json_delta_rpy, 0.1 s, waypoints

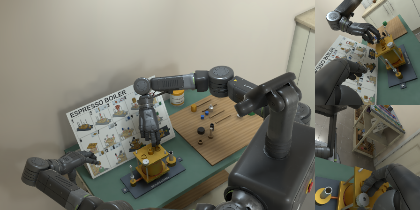R 510 -110 157, -3 4 -100, -69 72 5, 26, tips 15 26 124, 24 67 125, 6 67 125, -10 40 66, -21 39 60. L 597 195 208, -4 -28 -96, 10 95 -28, 96, tips 15 12 123, 21 -106 124, 4 -106 125, -13 -107 122, -28 -104 102. Base. Camera -147 727 1281, 45 -60 -66, -83 -56 -6

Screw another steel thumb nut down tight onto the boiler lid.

{"right": {"position": {"x": -0.2, "y": -1.2, "z": 0.7}, "rotation": {"roll": -0.7, "pitch": -0.2, "yaw": 1.1}, "grip": 0.26, "thumb": {"thumb_x": 0.1, "thumb_y": -0.1, "thumb_z": 0.0}, "index": {"index_x": 0.0, "index_y": 0.6, "index_z": 0.0}, "little": {"little_x": 0.2, "little_y": 0.0, "little_z": 0.1}}, "left": {"position": {"x": -1.2, "y": -0.3, "z": 0.2}, "rotation": {"roll": 0.0, "pitch": 0.0, "yaw": 0.5}}, "base": {"forward": 0.2, "left": -0.2, "turn_left": 0.0}}
